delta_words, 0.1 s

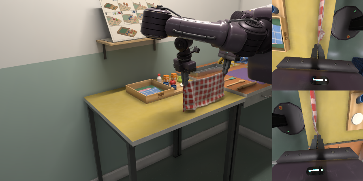R 476 371 1208, -17 99 1, -50 -9 86, 2. L 223 372 1058, 8 99 14, 50 8 -86, 2. Base. Camera 539, -2 35 94, 100 6 0

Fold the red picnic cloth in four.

R right 1 up 5 near 3 close 2 L right 1 up 5 near 3 tipaway 0 close 2 B500500500
